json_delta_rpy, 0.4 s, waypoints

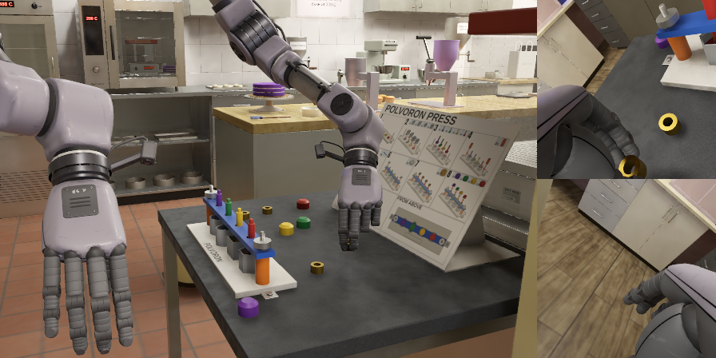R 620 59 124, 0 0 -100, 100 0 0, 96, tips 15 -12 123, 26 105 124, 5 106 125, -16 106 122, -40 102 103. L 375 498 49, 0 1 -100, -84 54 0, 16, tips 15 -30 124, 22 -61 126, 5 -61 125, -11 -40 60, -27 -38 55. Base. Camera 1144 37 397, -90 35 -25, 37 93 0

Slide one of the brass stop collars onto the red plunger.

{"right": {"position": {"x": 0.0, "y": -0.3, "z": 0.0}}, "left": {"position": {"x": -9.1, "y": -71.6, "z": 58.8}, "rotation": {"roll": 0.0, "pitch": 0.1, "yaw": -10.6}, "grip": 0.01, "thumb": {"thumb_x": 2.1, "thumb_y": -20.2, "thumb_z": -6.1}, "index": {"index_x": -1.0, "index_y": 11.0, "index_z": -4.0}, "middle": {"middle_x": 0.0, "middle_y": 10.0, "middle_z": -4.1}, "ring": {"ring_x": 0.0, "ring_y": -1.3, "ring_z": -4.2}, "little": {"little_x": -0.1, "little_y": -1.3, "little_z": -3.3}}, "base": {"forward": 0.1, "left": 0.5, "turn_left": 0.0}}
